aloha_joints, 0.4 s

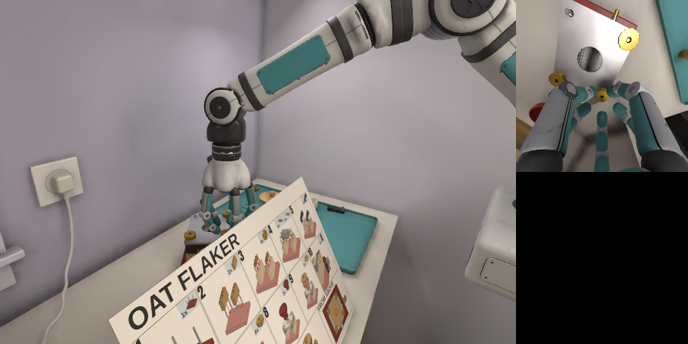R joints -33 43 79 5 60 -164, 576 359 928, -6 4 -100, -97 -26 5, 36, tips 0 -25 147, 25 -8 147, 16 22 147, -15 21 147, -25 -8 147. Torso joints 661. Base. Camera 166 722 1259, 62 -70 -36, -73 -68 4
[-0.579, 0.747, 1.379, 0.080, 1.042, -2.863, 0.23, 0.000, -0.025, 0.147, 0.025, -0.008, 0.147, 0.016, 0.022, 0.147, -0.015, 0.021, 0.147, -0.025, -0.008, 0.147, 0.661, 0.000, 0.000, 0.000]

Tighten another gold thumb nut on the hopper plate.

[-0.603, 0.739, 1.405, 0.002, 0.999, -2.840, 0.17, 0.000, -0.022, 0.145, 0.019, -0.006, 0.144, 0.012, 0.017, 0.145, -0.011, 0.015, 0.144, -0.020, -0.006, 0.145, 0.661, 0.000, 0.000, 0.000]
